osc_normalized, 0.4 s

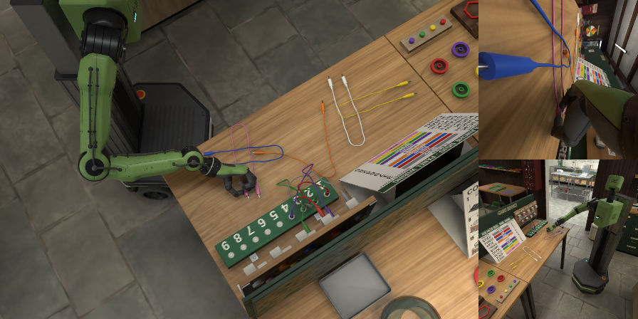R 464 -471 823, 41 -67 -62, 86 52 1, 1, tips 17 35 106, 18 59 108, 7 43 74, -10 40 66. Base. Camera 555 -1004 2512, -7 36 -93, 100 3 -6

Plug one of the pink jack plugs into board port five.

[0.005, -0.004, 0.012, 0.000, 0.000, 0.000, 1.00, 0.013, 0.099, -0.056, 0.020, -0.081, -0.057, 0.000, 0.001, -0.028, 0.000, 0.000, -0.028, 0.000, 0.000, 0.000]
